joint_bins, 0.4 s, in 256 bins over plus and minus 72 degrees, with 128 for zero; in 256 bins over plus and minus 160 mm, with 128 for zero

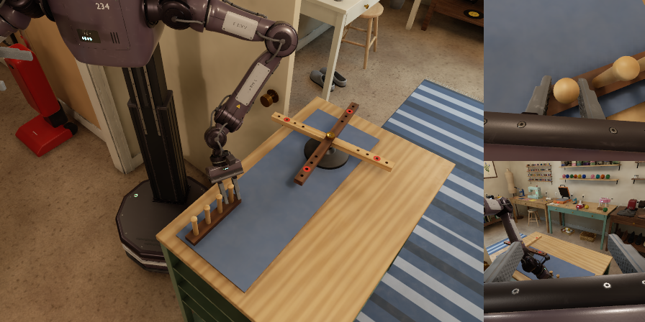R joints 44 44 -13 113 -65 36 -115, 444 -55 591, -3 100 -7, 100 3 5, 110. L joints -7 78 -59 113 17 -50 -80, 338 402 56, 51 31 -80, 52 -85 0, 33. Torso joints 912. Base. Camera 1090 529 1087, -66 -8 -74, -12 99 0

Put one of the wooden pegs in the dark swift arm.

128 128 128 128 128 128 128 255 128 128 129 127 126 128 129 0 128 128 128 128
